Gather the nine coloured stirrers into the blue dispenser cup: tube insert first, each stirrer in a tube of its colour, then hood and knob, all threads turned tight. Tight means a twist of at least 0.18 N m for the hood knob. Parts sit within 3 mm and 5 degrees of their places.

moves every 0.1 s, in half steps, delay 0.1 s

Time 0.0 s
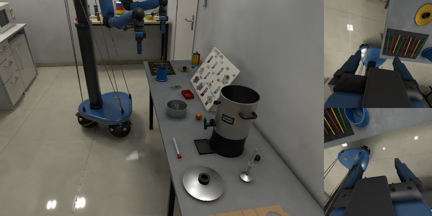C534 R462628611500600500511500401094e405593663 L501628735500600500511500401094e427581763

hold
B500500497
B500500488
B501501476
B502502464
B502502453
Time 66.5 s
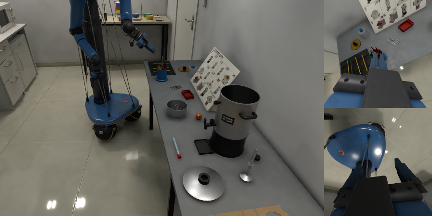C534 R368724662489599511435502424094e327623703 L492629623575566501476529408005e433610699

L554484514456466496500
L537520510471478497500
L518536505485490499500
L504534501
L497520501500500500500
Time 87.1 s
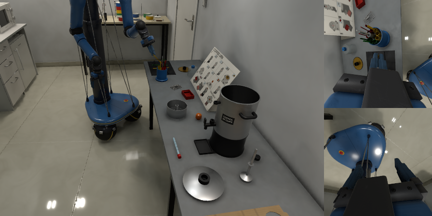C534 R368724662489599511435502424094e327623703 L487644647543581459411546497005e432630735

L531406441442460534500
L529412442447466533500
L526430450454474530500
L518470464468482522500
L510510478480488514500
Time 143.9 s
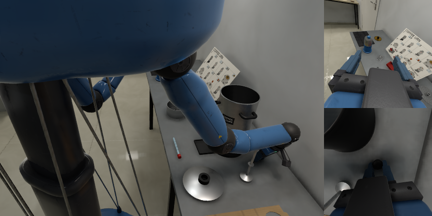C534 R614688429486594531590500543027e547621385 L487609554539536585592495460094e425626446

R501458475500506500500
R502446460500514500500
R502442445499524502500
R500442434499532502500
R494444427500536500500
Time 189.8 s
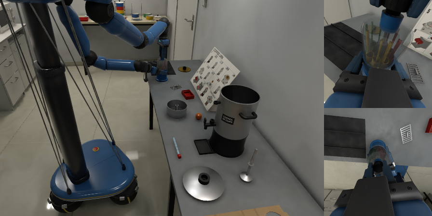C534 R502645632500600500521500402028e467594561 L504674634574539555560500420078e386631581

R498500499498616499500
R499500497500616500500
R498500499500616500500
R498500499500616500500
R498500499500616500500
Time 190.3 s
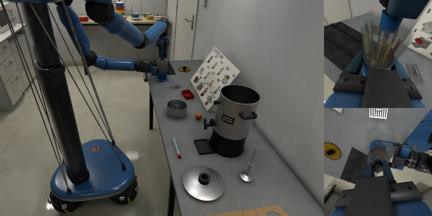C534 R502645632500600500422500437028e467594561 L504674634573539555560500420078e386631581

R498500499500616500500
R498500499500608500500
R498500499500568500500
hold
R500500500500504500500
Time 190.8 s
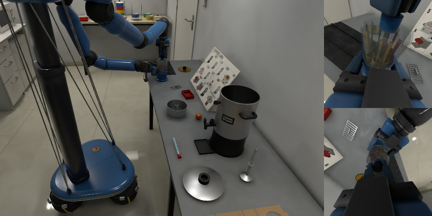C534 R502646632500600500401500517028e467595560 L504674634573539555560500420078e386631581

hold
hold
R498500499500500500510
R498500499500500500508
hold
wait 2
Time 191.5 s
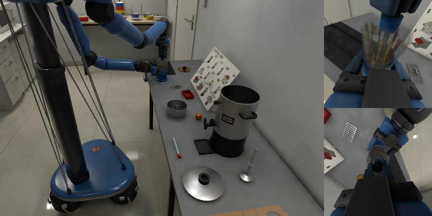C534 R502646632500600500401500517036e467595560 L504674634573539555560500420078e386631581

hold
R502500501500492500500
R502500501500454500500
R500498500500412500500
R498498499500394500500
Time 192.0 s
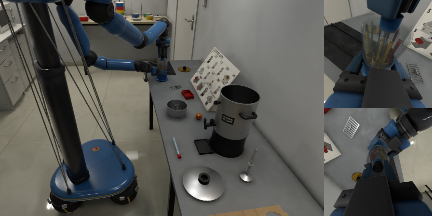C534 R502646632500600500402500483036e467594560 L504674634573539555560500420078e386631581

R500500500500390500500
R500500500500390500500
R500498500500390500500
R500500500500390500500
R500500500500390500500
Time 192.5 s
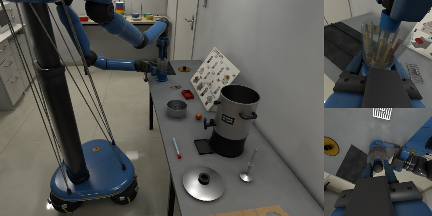C534 R502646632500600500475500403036e467595560 L504674634573539555560500420078e386631581

R500498500500390500500
R500498500500390500500
R500500500498390499500
R498500499498390499500
R498500499499390502500
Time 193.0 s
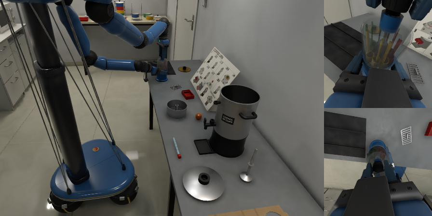C534 R502646632500600500564499423036e467594561 L504674634573539555560500420078e386631581

R500500500499390502500
R500498500500390500500
R500500500500390500500
R500500500500390500500
R500500500500390500500
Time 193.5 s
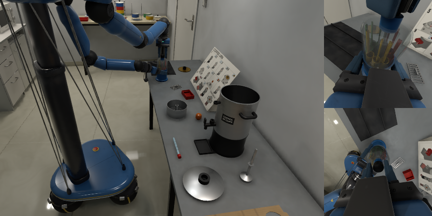C534 R502646632500600500599500517036e467594561 L504674634573539555560500420078e386631581

R499500497500390500500
R498500499500390500500
R500498500500390500500
R500498500500398500464
R500500500500436500500
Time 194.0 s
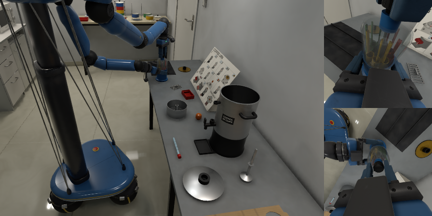C534 R502646632500600500537500593036e467594561 L504674634573539555560500420078e386631581

R500500500500478500500
hold
hold
hold
hold
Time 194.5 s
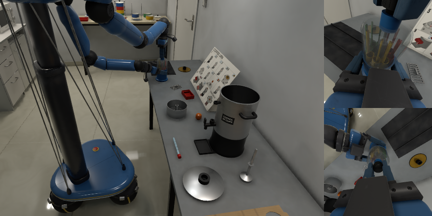C534 R502646632500600500528500596028e467594561 L504674634573539555560500420078e386631581

hold
R500498500500532500500
R500498500500566500500
R499498497500576500500
R499498497500576500500
R501498498500578500500
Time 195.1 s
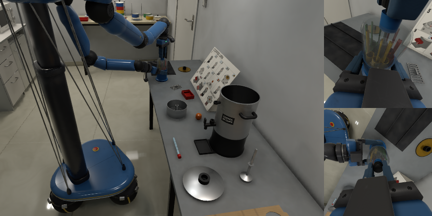C534 R502646632500600500568500574028e467595560 L504674634573539555560500420078e386631581

R500498500500578500500
R500498500500576500500
R498498499498576499500
R499498497500578500500
R499498497500578500500
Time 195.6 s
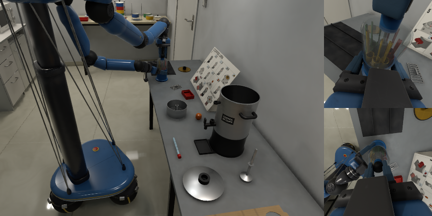C534 R502646632500600500600500509028e467594561 L504674634574539555560500420078e386631581

R499498497500576500500
R500498500498576499500
R500498500498576499500
R499498497498578499500
R499498497500578500500
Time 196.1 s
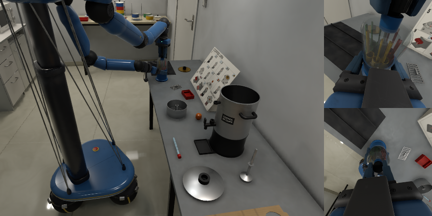C534 R502646632500600500580500441028e467594561 L504674634573539555560500420078e386631581

R499498497500576500500
R498498499498578499500
R498498499498574499500
R498498499500556500500
R500500500500480500500 L500500500500500500500
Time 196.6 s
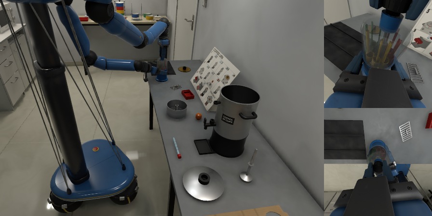C534 R502646632500600500525500403028e467594561 L504674633574539555559500420078e385632581

hold
hold
hold
hold
R500498500500510500500
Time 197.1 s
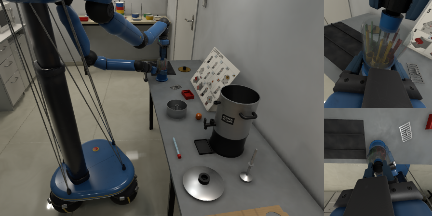C534 R502646632500600500536500407027e467594561 L504674634574539555560500420078e386631581

R500498500500522500500
R500498500500530500500
R500498500500532500500
R500498500500532500500
R500498500500530500500
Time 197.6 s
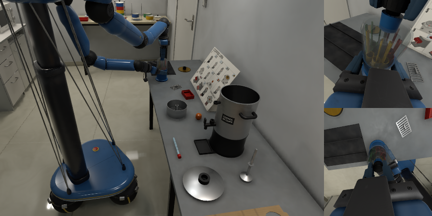C534 R502646632500600500513500401028e467594561 L504674633575539554559500419078e385632581

R500500500500520500500
hold
hold
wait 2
R500500500500502500520 L500498500500496500516
hold
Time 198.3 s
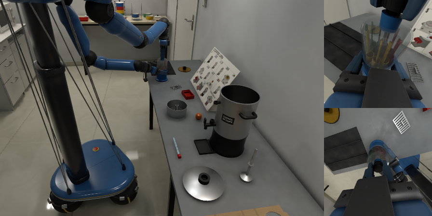C534 R502646632500600500507500400028e467594561 L504674633574539554559500419078e385632581

hold
hold
L500500500500500500500
hold
R500492500 L494498498
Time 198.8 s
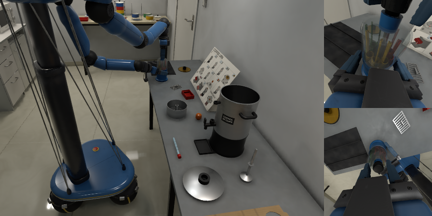C534 R502646632500600500507500400048e467594561 L504674633574539555559500420094e386632581

R500480500 L488496491
R498466499 L479492483
R498450499 L465488474
R498448499 L457480466
R500460500 L453474465
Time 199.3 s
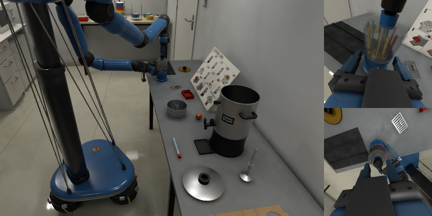C534 R502636632500600500507500400048e467593562 L497671628574539555559500420094e377633578

R500478500 L453466465
R500492500 L453458465
L453454465
L455454466
L462462470
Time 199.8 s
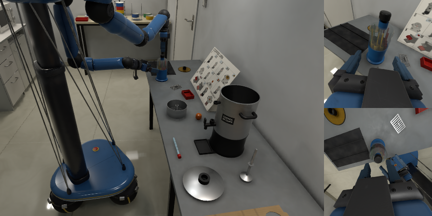C534 R502633632500600500507500400048e467592562 L485661619574539555560500420094e361634575

L474474479
L486486491
hold
L500500500
hold
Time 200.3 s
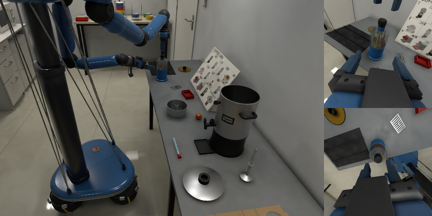C534 R502633632500600500507500400048e467592562 L480656615574539555560500420094e357634574

hold
hold
hold
hold
hold
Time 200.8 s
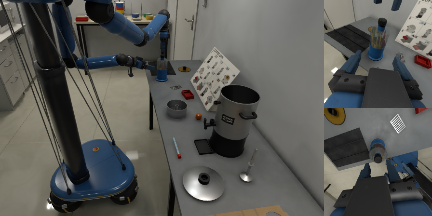C534 R502633632500600500507500400048e467592562 L480657615574539555560500420094e357634574

hold
hold
hold
hold
hold
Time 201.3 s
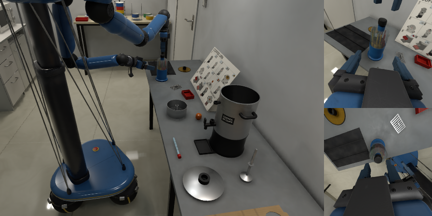C534 R502633632500600500507500400048e467592562 L480657615574539555560500420094e357634574

done
